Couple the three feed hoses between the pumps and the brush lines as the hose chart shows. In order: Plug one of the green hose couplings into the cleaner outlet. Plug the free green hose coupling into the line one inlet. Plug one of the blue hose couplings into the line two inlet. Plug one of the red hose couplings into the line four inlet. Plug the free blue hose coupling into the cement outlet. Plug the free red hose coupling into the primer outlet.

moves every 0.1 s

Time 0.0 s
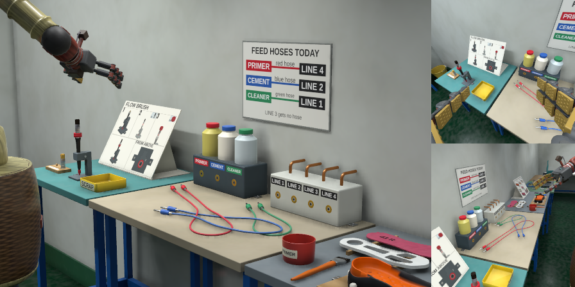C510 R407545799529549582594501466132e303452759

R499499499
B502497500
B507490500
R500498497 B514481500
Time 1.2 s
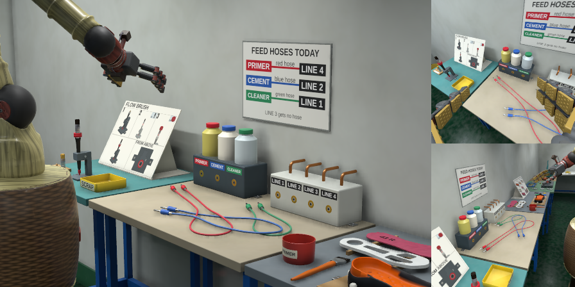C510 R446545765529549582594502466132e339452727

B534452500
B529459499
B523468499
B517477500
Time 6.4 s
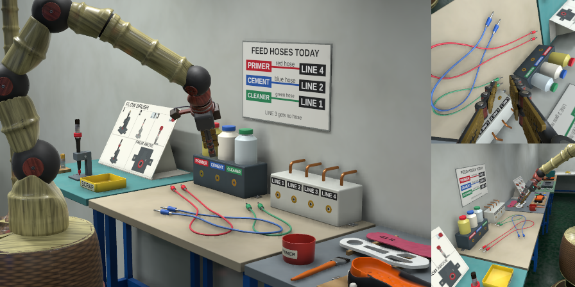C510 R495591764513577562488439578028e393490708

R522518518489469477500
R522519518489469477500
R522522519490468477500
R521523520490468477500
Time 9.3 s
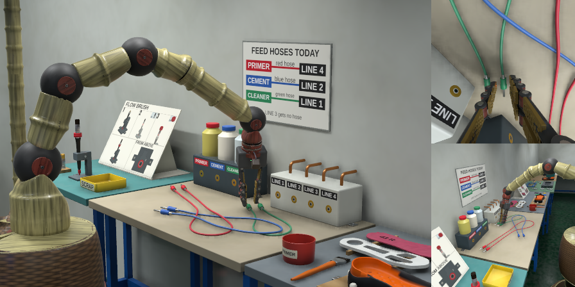C510 R525641796496596526401501483028e443521737

R499514499
R499512499500500500472
R499508499
hold
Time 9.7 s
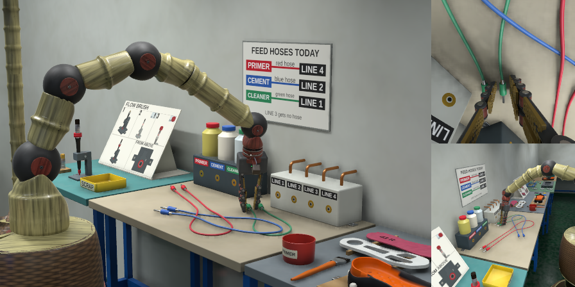C510 R525644796495597525401500483028e446524738

R500501499
hold
hold
hold
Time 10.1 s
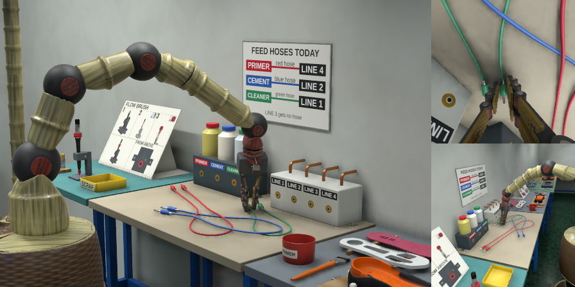C510 R525645796495597525401499484015e446524738

hold
hold
hold
hold
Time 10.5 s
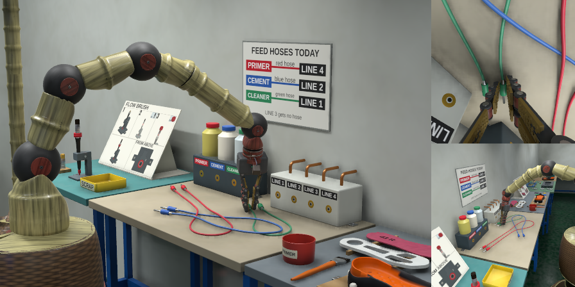C510 R525645796495597526401500483014e446524738

hold
R499488499
R498474499500501499500
R490461502502505493500
R479458505503510488500
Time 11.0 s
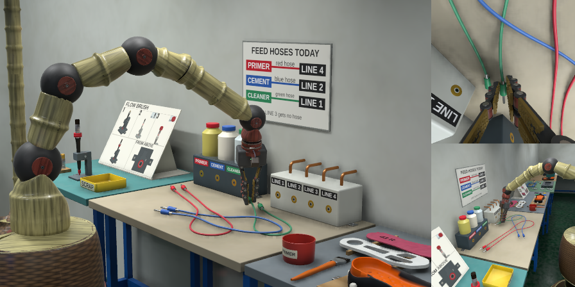C510 R525639796497597526401501485014e441518736

R467463511505518482500
R462471515506523480500
R463482519508524486500
R470487521510522494500
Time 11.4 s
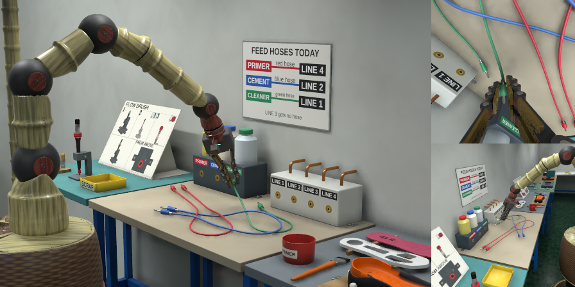C510 R510625802532590530406528517014e416504731

R475492521509522500500
R476495527509524507500
R475498534509528513500
R479503539504529518500
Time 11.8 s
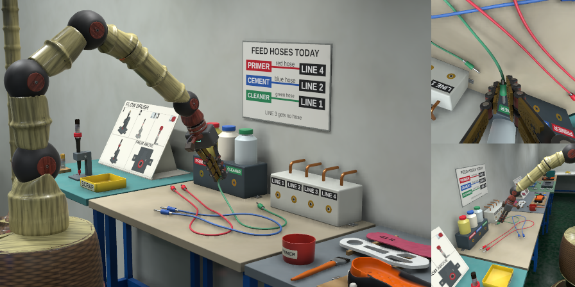C510 R501623811537588529414520547014e410503735

R484507539499527521500
R493513535497522519500
R500518528497516514500
R505518518499508508500
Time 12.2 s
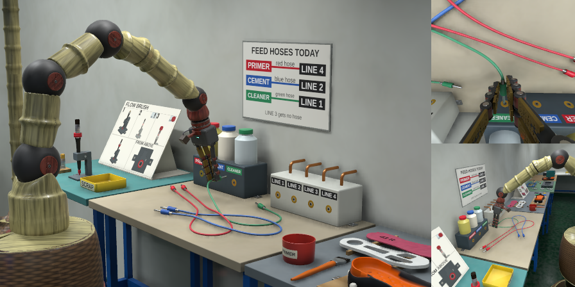C510 R496629828520597514435502576014e420510750

R508515511501503503500
R505509504501501501500
R502502501
hold
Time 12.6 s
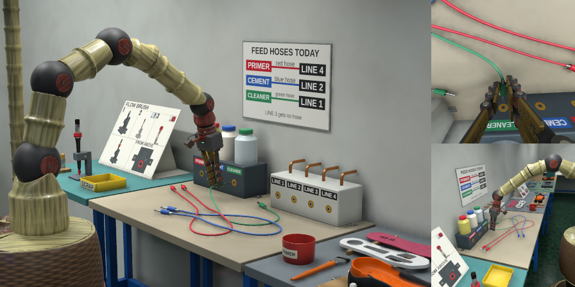C510 R498634831517598514438500578014e424514754

R499498499e503499504
Re503499504
hold
hold
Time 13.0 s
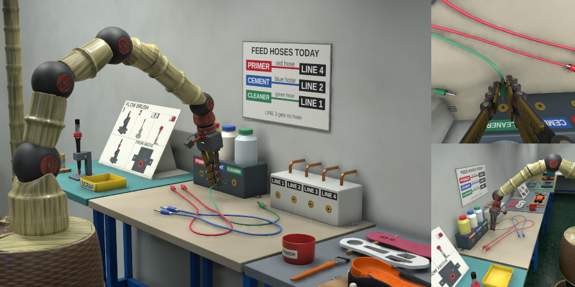C510 R498634831517598514438500578014e424514755

hold
hold
hold
R499497499
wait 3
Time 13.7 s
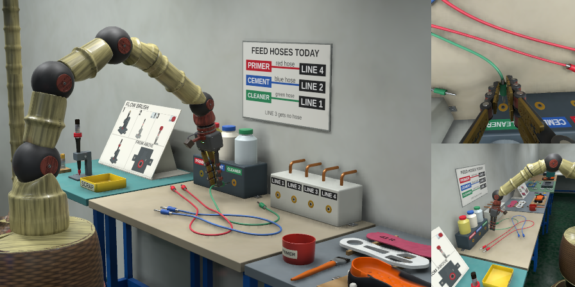C510 R498634831517598514438500578014e424513755

R504498501
R508498503
R510498504
R508499504
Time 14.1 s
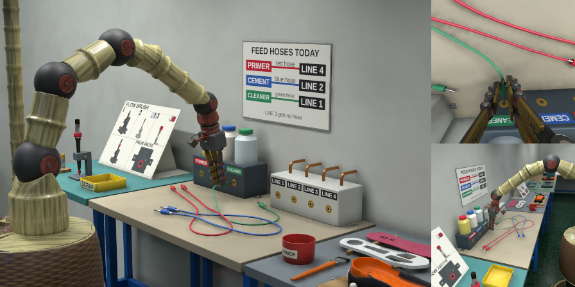C510 R502634833517598514438500578014e426515756

R508498505
R508498506
R510498508501501499500
R511498508
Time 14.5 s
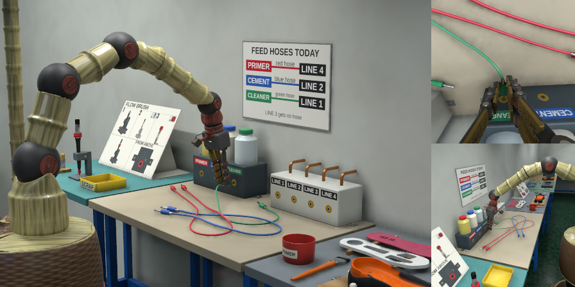C510 R504634835517598513438500578014e428517758

R513498509
R513497509
R511497508
hold
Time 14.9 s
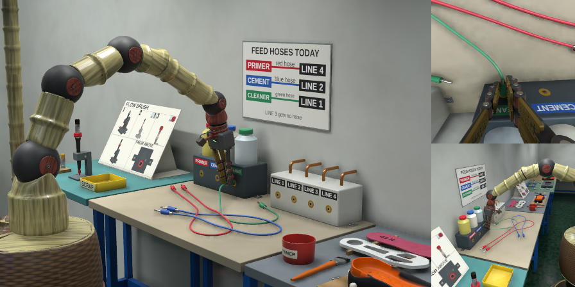C510 R508634838516598513438500579014e431520761

R500496499
R497496497
R496496496
hold
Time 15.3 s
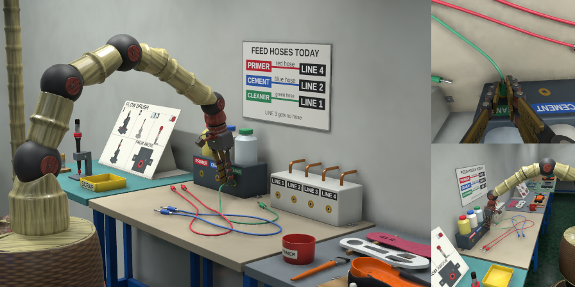C510 R508634838517597514438500578014e430519760

hold
R497497497499500500514
hold
hold
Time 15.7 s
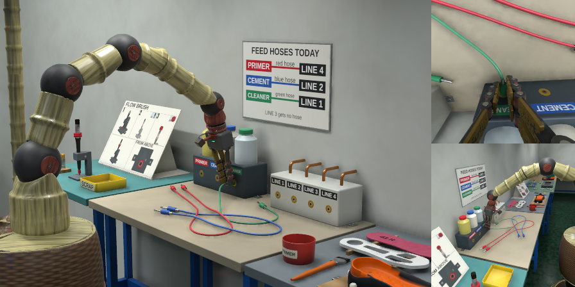C510 R507634838518597514438500578016e430519760

R497497497
hold
hold
R496494496
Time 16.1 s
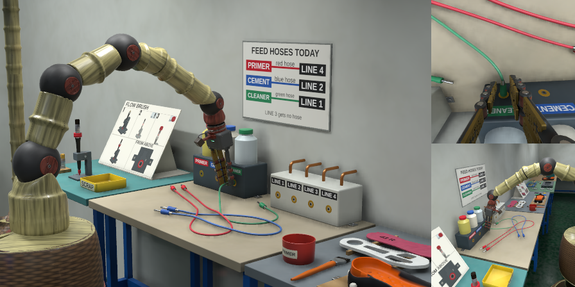C510 R507634837517598513438500578028e430519760

R490483491
R489473482500494496500
R493469472500485490500
R502475464499477486500
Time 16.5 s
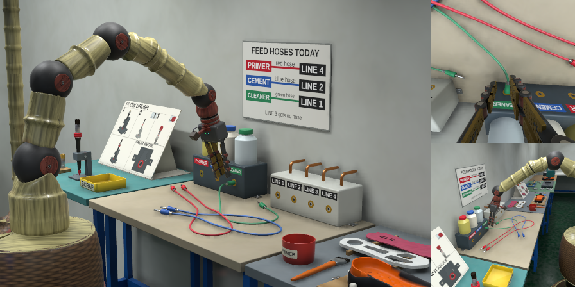C510 R504624829524596517428506569028e423511752

R512485463499471484500
R519495466499469485500
R521500469499471487500
R522499471499473490500
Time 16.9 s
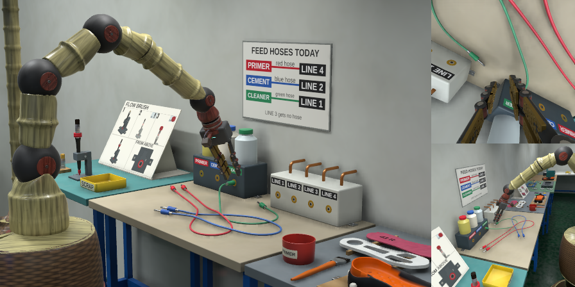C510 R512622816533590529409523533028e419505740

R521501473499474493500
R521502475499475494500
R521505475499475496500
R525506473499472497500
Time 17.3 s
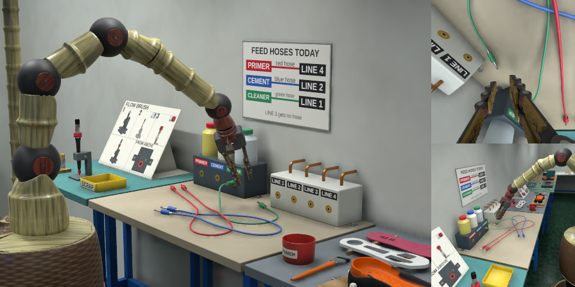C510 R521624806526588540404529499028e424507734

R529508471499470498500
R527508475499473500500
R521507481499480501500
R511503489500489500500
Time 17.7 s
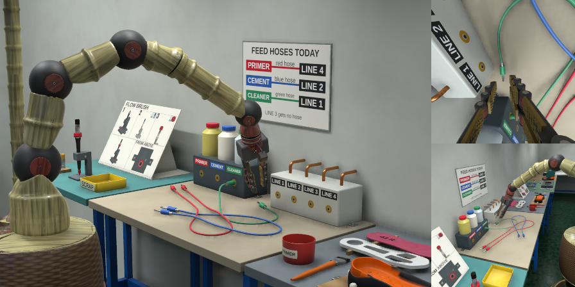C510 R532628797511588546410528466028e437516730

R502500495500496499500
R499496499500499499500
hold
R500499499
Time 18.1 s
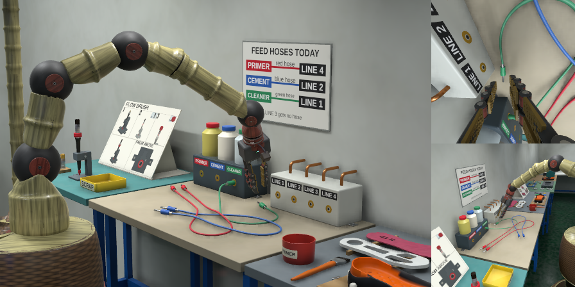C510 R532628797510588546411529464028e439516730

hold
hold
R501509502495502498494
R503520505490504496500
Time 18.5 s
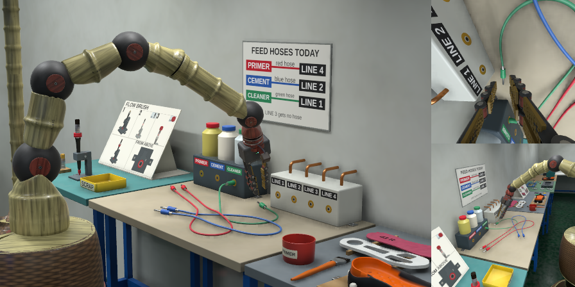C510 R533631797513590542411529465028e439517731

R503527507488505495500
R504526506488505495500
R503521504490503496500
R503515502493502497500
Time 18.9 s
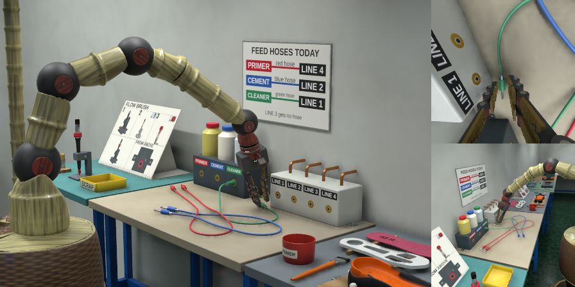C510 R535641800520594527411529465022e441520738

R503511501495502497500
R502509501496502498500
R501506501498501502500
R500503499500500506500
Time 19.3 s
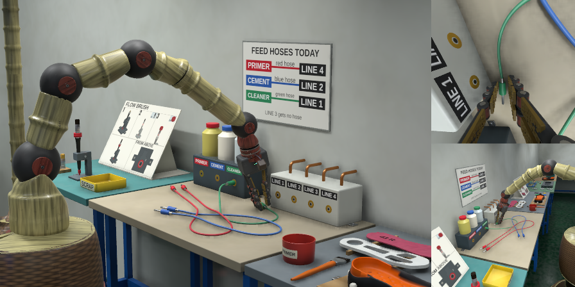C510 R535644800521595522410528465022e443523741

R499503498501499511500
R498503497502499514500
R498503497502499515500
R498503496502499515500
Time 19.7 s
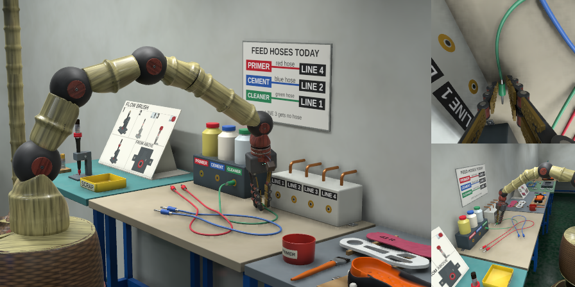C510 R535645800501597523407509464021e450527742

R498502497501499512500
R498502497501499508500
R497501497500499504478
hold
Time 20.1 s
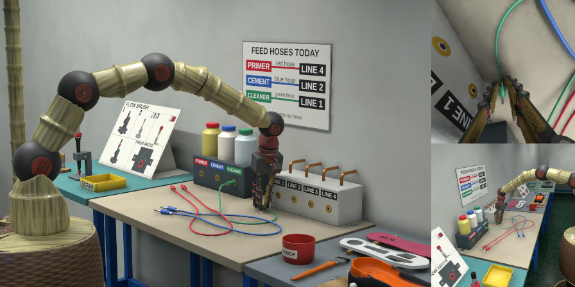C510 R535645800491597524407500464021e455532742

R498501498
hold
hold
hold
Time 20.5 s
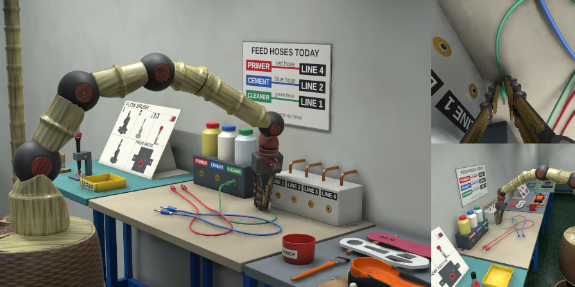C510 R535645800491597524407500464015e455532742

hold
hold
hold
hold
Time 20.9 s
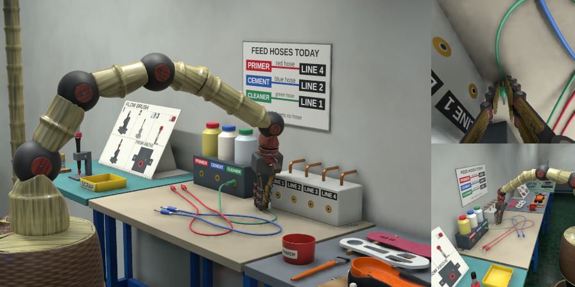C510 R535645799491597524407500464014e455532742

R496488497
R492475494501501500500
R482464485502506496500
R471464475503512493500
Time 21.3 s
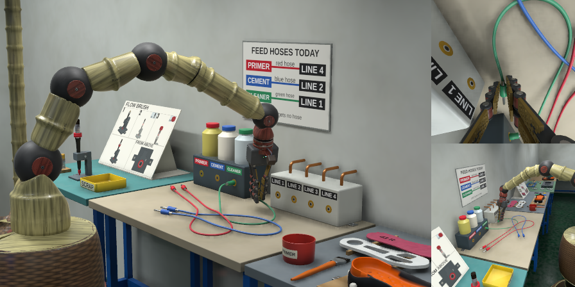C510 R531636796496596526405504469014e450524739

R473471475504521488500
R483480480504529486500
R492488485504534488500
R497490488504536492500
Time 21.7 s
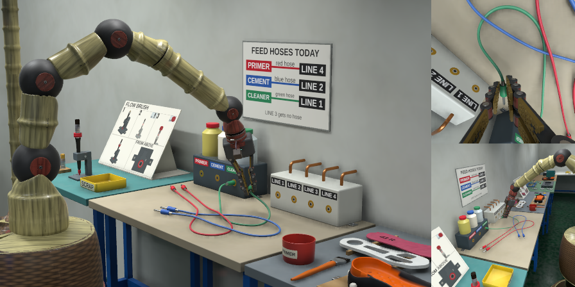C510 R524628788522593528402521505014e429508730

R500491489503536499500
R503493491503536505500
R507496493503536511500
R510500495503534514500
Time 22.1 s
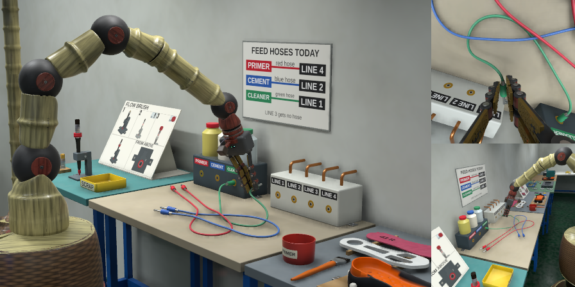C510 R526626784528595516421513559014e426506731

R513506499503528515500
R514511503504521513500
R514516506503512508500
R511516507
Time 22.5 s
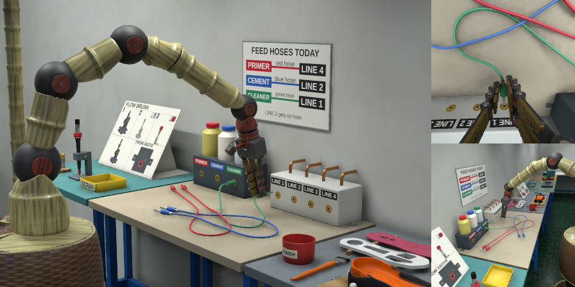C510 R533632786516598513437500578014e437512735

R506510505
hold
hold
hold
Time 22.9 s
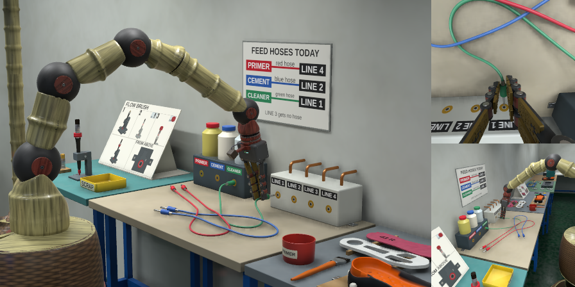C510 R534634788517598514437500578014e439514736

hold
R502499501
R505498503500501501500
R507498505
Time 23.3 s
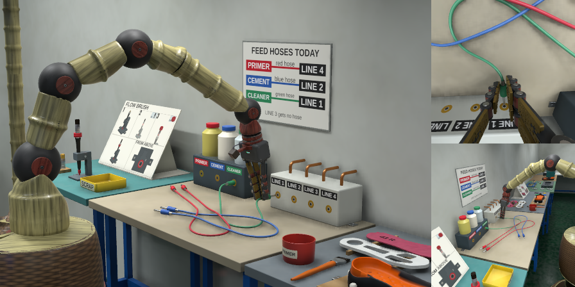C510 R535634789516598513438500578014e441515737

R508498505
R508498506500500499500
R508497507
R510498507
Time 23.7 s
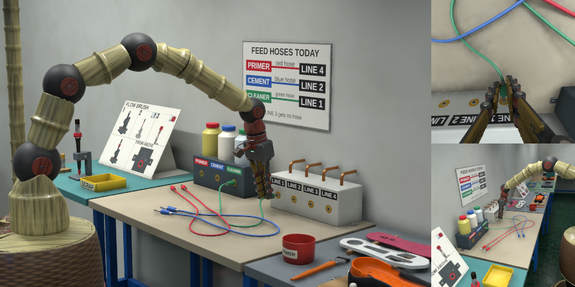C510 R538634791516598513438500578014e443518739

R511498508
R513498509
R513497509
R513498509
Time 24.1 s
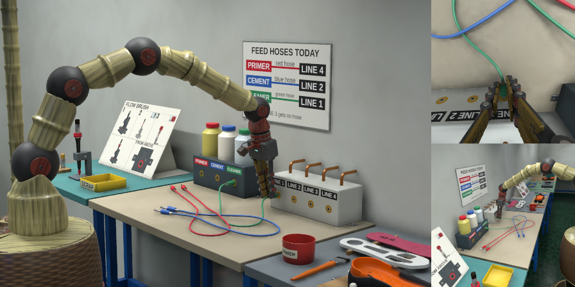C510 R541634793515598512438500578014e447521741

R509498506
R501499500
R497499496
R496499496
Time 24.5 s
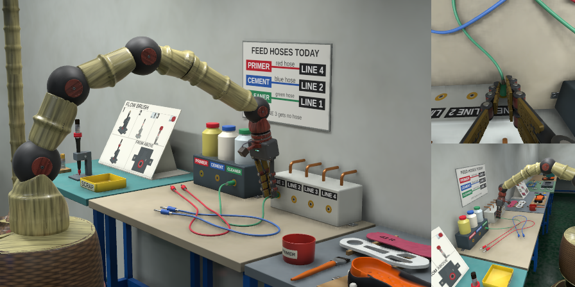C510 R542634795517598513437500578013e446520741

R496499496
Re508496504
hold
hold
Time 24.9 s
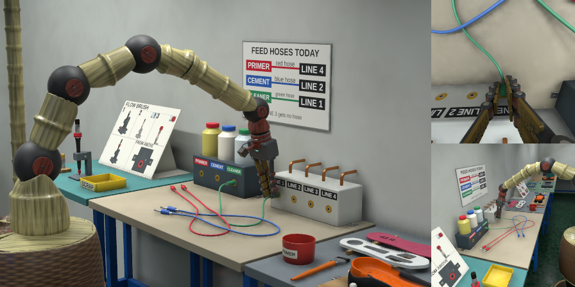C510 R542634794518597514437500578013e446519741

R496499496500501501515
hold
Re509500504
hold
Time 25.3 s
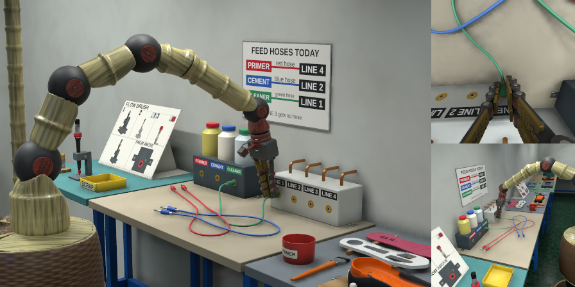C510 R542634794518597514438500578013e446518741

hold
R498499498
hold
hold
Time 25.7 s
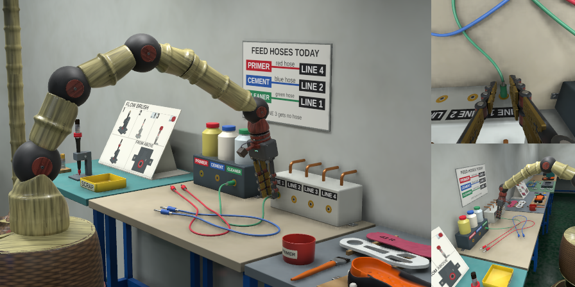C510 R541634794517598514438500579028e446518741

R498497498
R493488494
R485479489499498499500
R473472486498491496500
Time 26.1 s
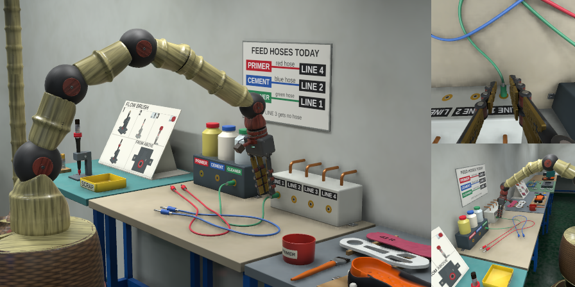C510 R538629791518598513436501577028e443515739

R460472486497482492500
R454479489496474489500
R453489492495469488500
R454497495495467489500
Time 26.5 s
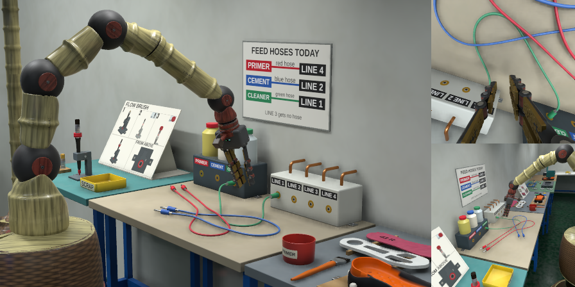C510 R519622787528595517413517547028e424502732

R454498495495466490500
R453498494496465492500
R452498494497465494500e472489485
R452500495497465496500e477492486
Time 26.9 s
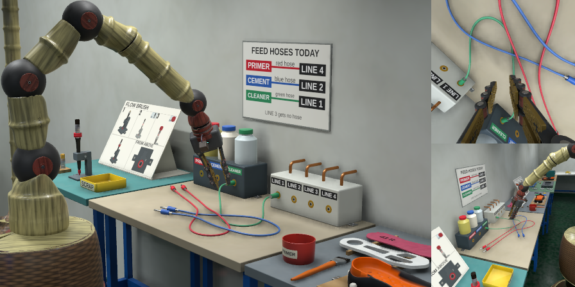C510 R502622785529592525404529505028e409496724

R453502495498464498500e481496488
R453504495498463501500
R454503495498463503500
R454504495498464505500
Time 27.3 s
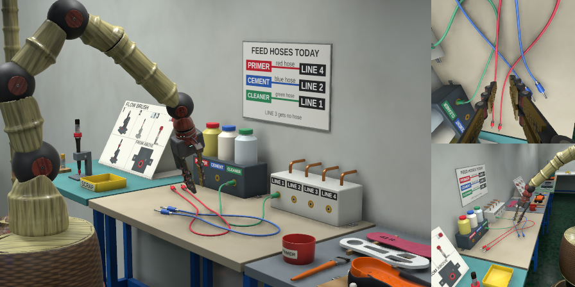C510 R480624783512593535418529450028e401495719

R455505495497465506500
R459506496497467507500
R464505496497471508500
R471505496498476508500
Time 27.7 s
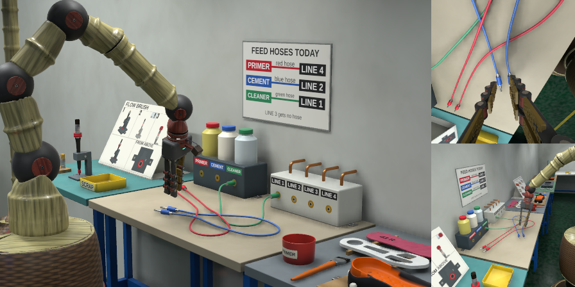C510 R465627781491594532442521421028e401496719

R477503496498481506500
R487501498499489504500
R495499499
R499498499
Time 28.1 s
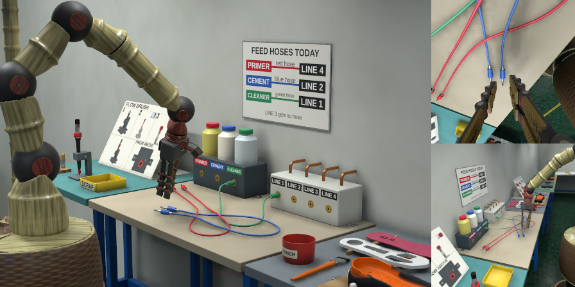C510 R459628780480594528456517412028e403497720

hold
R499500499
R500508502496501501500
R501517506491502502500
R502524508489502503500
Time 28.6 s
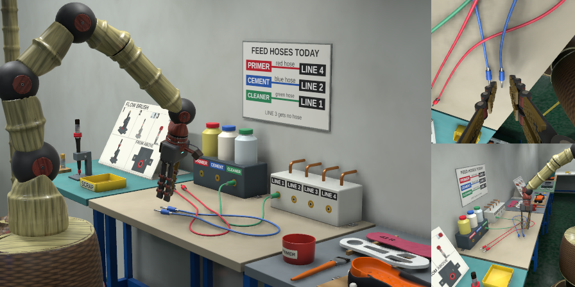C510 R459632781479595522455511411028e406498724

R502526508490502502500
R501522504494502501500
R499516501497501500500
R499512499
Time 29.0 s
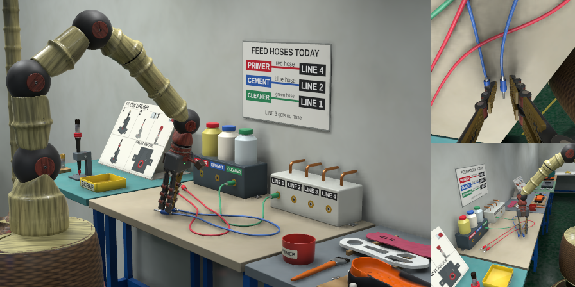C510 R460642784477597512453500412028e414502731

R499511499
R500507499
hold
R500502499501500500472
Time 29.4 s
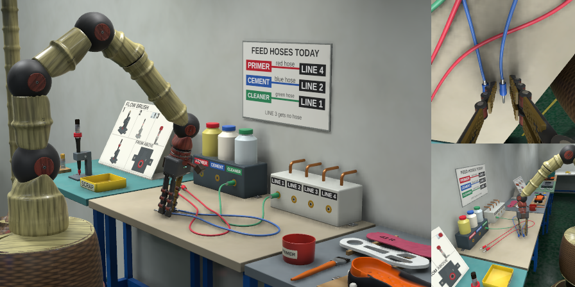C510 R460644784477597512453500412028e415504732

hold
hold
hold
hold
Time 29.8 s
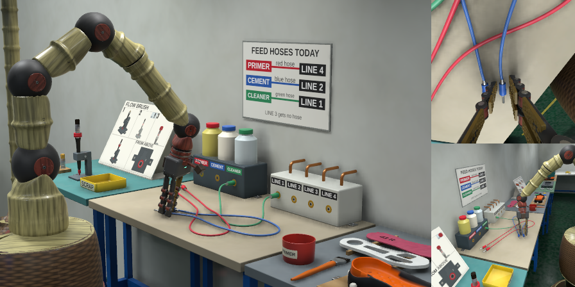C510 R460644784477597512453499412026e416504732

hold
hold
hold
hold
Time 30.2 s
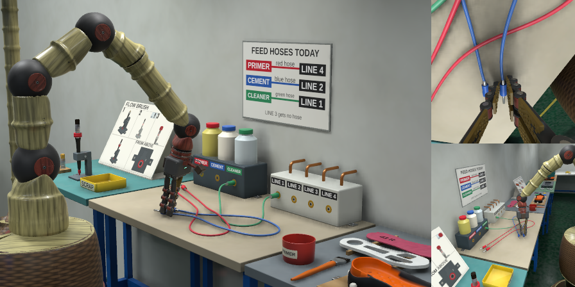C510 R460644784477597512453499412014e416504732

hold
hold
hold
R499488500
R501474499501501499500
